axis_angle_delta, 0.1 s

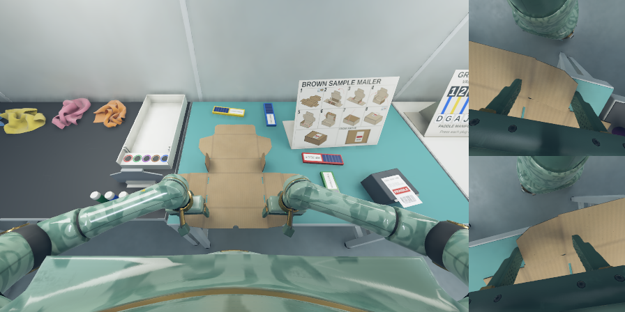R 288 -153 24, 1 10 -99, 0 99 10, 81. L 288 144 24, 0 -11 -99, -1 99 -11, 80. Base. Head 0 55. Camera 98 0 667, 57 0 -82, 0 -100 0

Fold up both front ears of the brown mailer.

right position: -0.1 0.9 2.5; rotation: 1.00 0.00 0.00 8.5; gripper: 7.9
left position: -0.1 -1.0 2.5; rotation: -1.00 0.00 0.00 8.5; gripper: 7.9
base: 0.0 0.0 0.0
head: 0.1 0.0
